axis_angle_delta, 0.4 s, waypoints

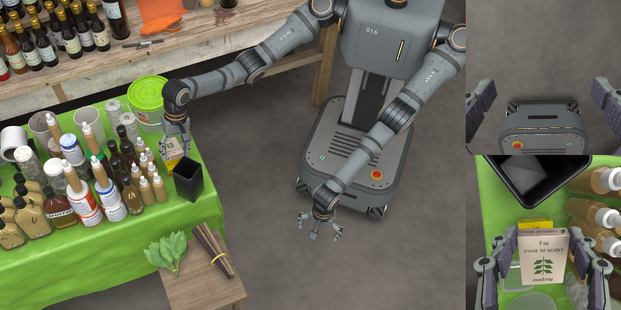R 639 -498 717, 26 -1 -97, 71 -68 20, 60. L 605 -11 474, 0 0 -100, 0 -100 0, 106. Camera 1440 84 2056, -52 -25 -81, -40 92 -3

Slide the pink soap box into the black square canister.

right position: 0.4 0.3 6.0; rotation: 0.36 -0.81 -0.45 27.9; gripper: 5.5
left position: 0.0 0.0 0.0; rotation: 0.53 0.85 0.00 0.1
